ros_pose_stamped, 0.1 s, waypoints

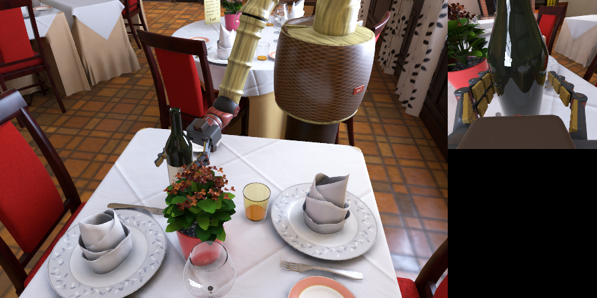R 210 -827 126, 36 -90 -25, -93 -37 0, 99. Camera 894 -1134 712, -67 47 -58, 58 82 -1
pose: {position: {x: 0.2099, y: -0.8272, z: 0.1264}, orientation: {x: 0.655, y: -0.443, z: 0.506, w: 0.343}}
gripper: {position: 0.0989}

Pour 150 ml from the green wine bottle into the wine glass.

pose: {position: {x: 0.2089, y: -0.8267, z: 0.1260}, orientation: {x: 0.659, y: -0.440, z: 0.503, w: 0.345}}
gripper: {position: 0.0589}
